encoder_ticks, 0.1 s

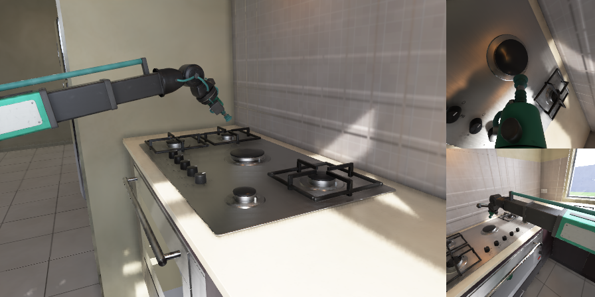R joints 40 98 130 117 0 -57 -66, 696 -545 154, 50 -42 -75, 26 -76 60, 40. Torso joints 592. Camera -312 -927 336, 90 36 -25, 36 -93 -4
2506,3168,130,117,2051,1394,1299,40,592

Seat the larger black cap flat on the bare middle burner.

2505,3164,111,99,2050,1491,1299,40,592
